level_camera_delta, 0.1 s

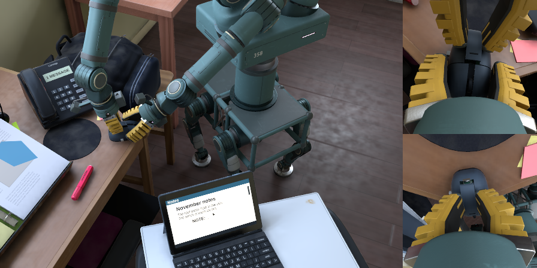R -259 1022 992, 21 98 4, -26 1 96, 17. L -222 1049 1002, -82 53 -22, -26 0 97, 56. Camera 1830, 0 73 68, 100 0 0

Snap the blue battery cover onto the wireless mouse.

R500496500500500500496 L500500500500500500490
